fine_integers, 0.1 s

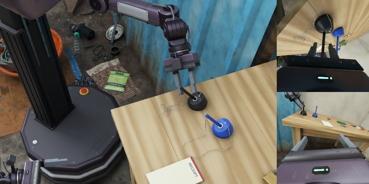R 444 -396 39, 74 67 -7, 65 -68 34, 110. L 604 67 82, 57 -49 -66, 82 34 46, 40. Camera 1032 -713 1223, -39 47 -79, 81 58 -5
44396,-39601,3857,-18130,-11031,-19411,11000,60434,6651,8212,14493,17757,-317,3964

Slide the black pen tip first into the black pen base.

44384,-39624,3841,-18135,-11044,-19418,11000,60321,6807,8423,14496,17756,-323,3964
